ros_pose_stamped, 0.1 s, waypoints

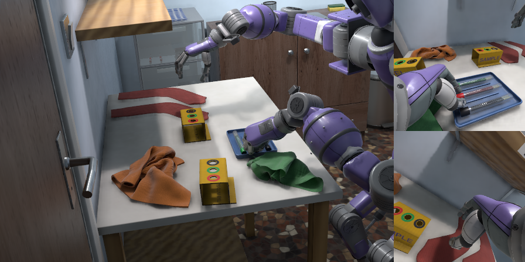R 530 -430 930, 26 -8 -96, 92 -28 28, 57, tips 15 11 124, 21 83 125, 4 83 125, -12 83 122. L 462 -98 802, -12 -52 -85, -98 22 0, 8, tips 15 -31 124, 15 -63 125, 6 -44 75, -10 -40 66. Base. Camera 972 993 1432, -27 -86 -43, -94 33 -8
right_pose: {position: {x: 0.5297, y: -0.4302, z: 0.9300}, orientation: {x: 0.796, y: 0.589, z: 0.083, w: 0.112}}
right_gripper: {position: 0.0574}
right_thumb: {thumb_x: 0.0151, thumb_y: 0.0107, thumb_z: 0.1241}
right_index: {index_x: 0.0208, index_y: 0.0829, index_z: 0.1254}
right_middle: {middle_x: 0.0041, middle_y: 0.0832, middle_z: 0.1251}
right_ring: {ring_x: -0.0124, ring_y: 0.0834, ring_z: 0.1217}
left_pose: {position: {x: 0.4625, y: -0.0985, z: 0.8019}, orientation: {x: 0.599, y: -0.751, z: 0.174, w: 0.215}}
left_gripper: {position: 0.0076}
left_thumb: {thumb_x: 0.0150, thumb_y: -0.0306, thumb_z: 0.1242}
left_index: {index_x: 0.0154, index_y: -0.0627, index_z: 0.1253}
left_middle: {middle_x: 0.0064, middle_y: -0.0437, middle_z: 0.0746}
left_ring: {ring_x: -0.0099, ring_y: -0.0400, ring_z: 0.0660}
base: {forward: 0.0000, left: 0.0000, turn_left: 0.000}

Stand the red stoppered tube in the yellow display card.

right_pose: {position: {x: 0.5298, y: -0.4298, z: 0.9303}, orientation: {x: 0.797, y: 0.588, z: 0.081, w: 0.111}}
right_gripper: {position: 0.0576}
right_thumb: {thumb_x: 0.0154, thumb_y: 0.0102, thumb_z: 0.1241}
right_index: {index_x: 0.0208, index_y: 0.0833, index_z: 0.1252}
right_middle: {middle_x: 0.0040, middle_y: 0.0836, middle_z: 0.1249}
right_ring: {ring_x: -0.0122, ring_y: 0.0839, ring_z: 0.1217}
left_pose: {position: {x: 0.4626, y: -0.0984, z: 0.7963}, orientation: {x: 0.595, y: -0.754, z: 0.173, w: 0.218}}
left_gripper: {position: 0.0073}
left_thumb: {thumb_x: 0.0149, thumb_y: -0.0309, thumb_z: 0.1248}
left_index: {index_x: 0.0152, index_y: -0.0632, index_z: 0.1254}
left_middle: {middle_x: 0.0063, middle_y: -0.0438, middle_z: 0.0748}
left_ring: {ring_x: -0.0099, ring_y: -0.0403, ring_z: 0.0666}
base: {forward: -0.0003, left: -0.0003, turn_left: 0.001}
